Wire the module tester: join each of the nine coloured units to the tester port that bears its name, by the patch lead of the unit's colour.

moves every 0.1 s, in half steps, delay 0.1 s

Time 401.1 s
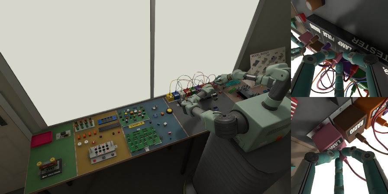C542 R663756587450570552443429541010t500491643i514505645m487506645e733696501 L632761551523572566468569436020t500517646i516490647m484490646e570713460

R497466498 L500470500t500503502m499500501
R497462498i499500499 L502466501t500501501m500501500
R497470498m501500499 L501472498m501502500
R498482496i499500500 L501482498t500499499
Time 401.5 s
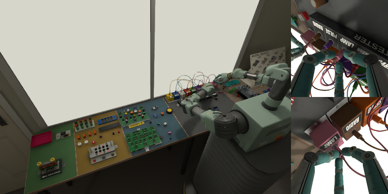C542 R663752587450569552443429541010t500490643i514505645m487506645e733694501 L631758551523572566468569436022t500519647i516490646m483489647e570711461

Rm501500500
hold
Rt500497504i499502502m499502503 Lt500496500i497502500m505503500
Rt500498504i498501502m501501503 Lt500495500i496503500
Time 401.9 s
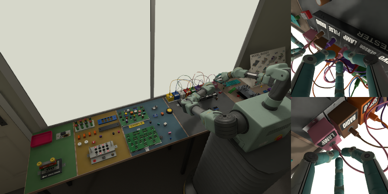C542 R663750587450570552443429541009t500490643i513505645m488506644e734693501 L632756551523572566468569436021t500518646i516490646m484491647e570710461

Rt500494503m502500502 Lm505503499
Ri496498500m504498500 Lt500495500i496503500m506503499
Ri495497500m505497500 Lt500495500i496502500m505503499
Rm505497500 Lt500500499i496502500
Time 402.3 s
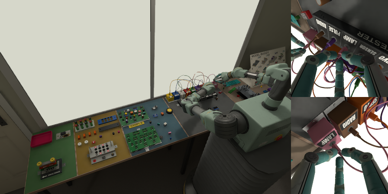C542 R663750587450569552443429541011t500485647i511506647m489506647e734693501 L632756551523572566468569436010t500513647i512493647m489494647e570710461

Rm505497500 Lt500501500m504503500
Rt500507497i492496495m508496495 Li500500499m505503500
Rt500515493i482490488m518490487
Rt500522488i473485479m526485478 Lt500496499i494503497m506502497
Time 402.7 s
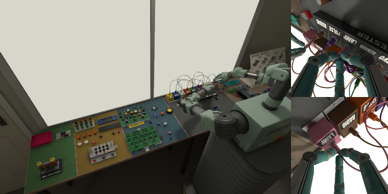C542 R663750587450569552443429541007t500485646i509504647m491504648e734693501 L632756551523572566468569436006t500513647i510494647m492496647e570710461

Rt500520489i471485477m528485477 Lt500490495i485508492m513507491
Lt500489494i483509491m515508489
Rt500513492i476488481m524489481 Lt500494497i488507494m511505493
R499502497t500514491i476487480m525488480 L498504496t500498499i492504496m508503495
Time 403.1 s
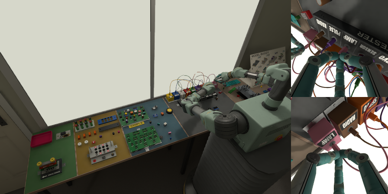C542 R663750587450570552443429541000t500494643i506502645m494501645e734693501 L632756551523572566468569436001t500509645i509495646m493498647e570710461

R500506496t500496503i501502501m499503501 L499508495
R504508493t500498503 L496510491
R506510490t500498503m499502501 L495512490
R505514491t500501502 L495518490t500497499i491506496m510504495
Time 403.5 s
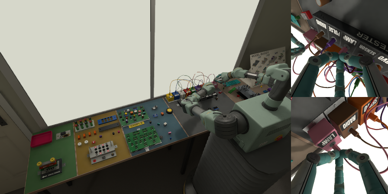C542 R663751587450569552444428541000t500492645i507504646m493504646e734694501 L632756551523571566468570436001t500508645i508495646m492497647e569711461

R502520492t500503501i501499500 L495526492i490506495m511505494
R501528494t500504500 L497532493t500496498i489507494m512506493
R500530496t500504498i495495497m506495497 L497536493t500496498i487508493m513508492
Rt500504497i493493496m507493496 Lt500496498i486508492m515509491
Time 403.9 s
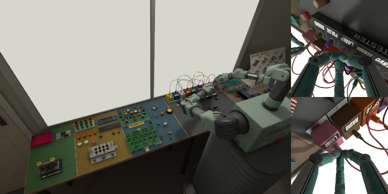C542 R664752586450569553444428541002t500493647i507507647m492507647e734695500 L631757550523571567468570437001t500507644i509495647m492494647e569712460

R499520497t500504497m508493496 Lt500501501i492506496m510506495
R497500501500500500500 L500496500500500500500i493506496
L499496502m511507494
hold
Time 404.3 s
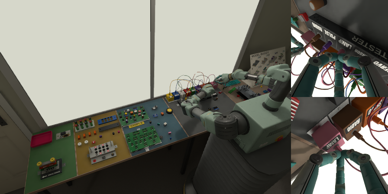C542 R664753586449568553444427540001t500495645i507507647m492507647e734695500 L631759549523570567468571437002t500506644i508493647m490493648e569713459

Lt500499499m511506494
R499502497m507495496 Li492505496
R499506497t500502500i495496498m504497498 L498502496
R499510497 L499506495t500499500
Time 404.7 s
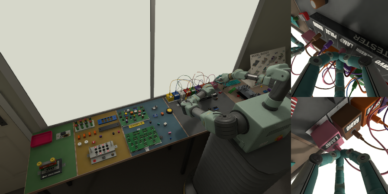C542 R664753586449568553445427540000t500494646i507505647m493505647e735695500 L631758550524570567468571437001t500507644i508496647m491496648e569713459

R499514497t500502499 L497512493
R499520497 L497518493
R499524497 L497522493
R499528497 L497524493497500501500
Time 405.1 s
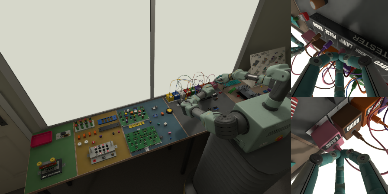C542 R664753586449567553445427540000t500494646i507506647m493506647e735695500 L631758550524570568468571438001t500507645i507494647m491495648e569713459

R499530497498500496500 L496526495
Rm505495497
Rt500504498i493493495m508493495
hold
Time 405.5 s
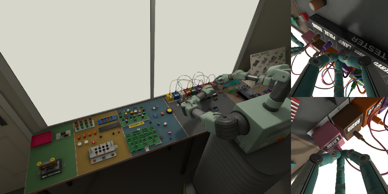C542 R664753586449567554445426539002t500495646i507508647m492508647e734696500 L631759549524569568468572438003t500506644i507492647m491492648e569714459

hold
R497520501t500501500i495494497m505494497 L497516498
R498514499t500499500 L497510498
R497510501t500496501i499496499m501496499 L497506498t500503500i497506496m507506495
R498506499t500489501i505500499m494500499 L497504498t500510502i505501499m498501498
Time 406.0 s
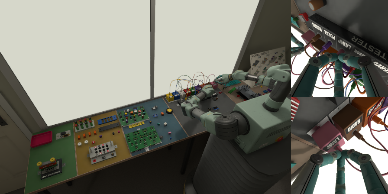C542 R664753586449567554445426540002t500496645i508508647m492508647e734696500 L631759549524570568468572438003t500506644i507492647m491492649e569714459

R498504499t500485501i510503500m490502500 L498502496t500514502i510498499m492497498
Rt500487501i511503501m489503501 L498500496t500512502i511497500m491497499
R498498496i510503501m488503502 L499496495i511497501m490497500
R500490493i504501500m495502500 L500490493i505498501m492498500
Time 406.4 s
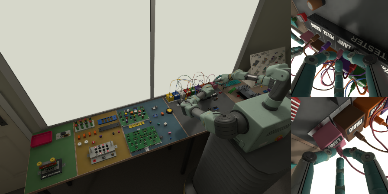C542 R664754587450568553444428541019t500483646i515509646m485509646e734696500 L631760550523571567468570437019t500519646i514491646m486491646e569714459

R505484489t500496501i501500500m499501500 L497482486i501500500
R509478485i499500500m501500500 L492474479
R516468477 L487460467
R522458471t500501500 L483446455m501500500
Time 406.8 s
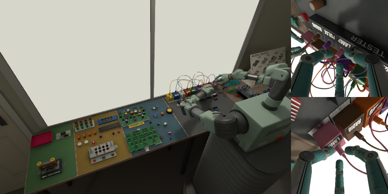C542 R665753586450569553444428541028t500478647i519511647m481511646e736695500 L631758548523571567468570436028t500521647i519489647m479489646e567713459

R530444462t500501500 L480426441m503501500
R536432456t500496500i504502500m497502500 L473414430498498499500t500505500i504497500m499498500e438466490
R540424445498498499500t500491500i508505500m492504500 L461410422t500509500i508495500m494496500
R538422437497496498500 L449420418496496500500
